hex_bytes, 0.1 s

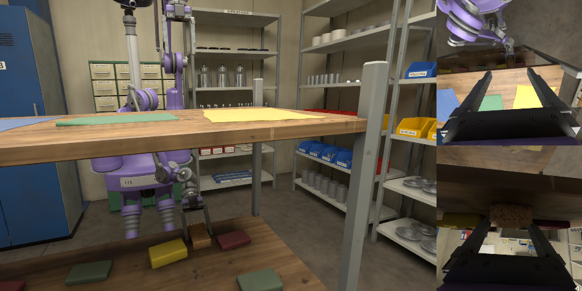R -81 487 700, 24 61 -75, 95 0 30, 73. L -131 -148 848, 0 100 0, 95 0 30, 80. Camera 1203, -1 23 97, 100 2 0

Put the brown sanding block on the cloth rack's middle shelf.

7E57FE7E87F97E07F8156802801800800800800000
